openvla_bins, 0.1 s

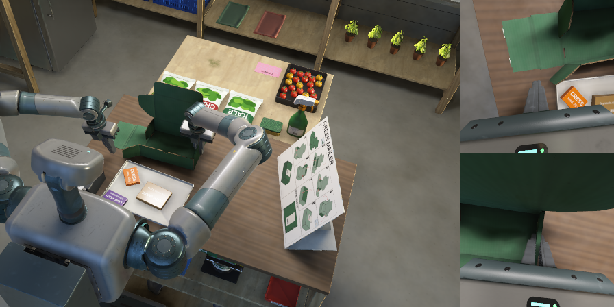R -127 -14 1916, -2 50 87, 96 26 -13, 9. L -472 -16 1877, 12 56 82, 95 19 -26, 0. Base. Camera 1529, 7 -62 -78

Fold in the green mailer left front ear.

128 128 128 128 128 128 0 135 134 124 127 128 128 0 128 128 128
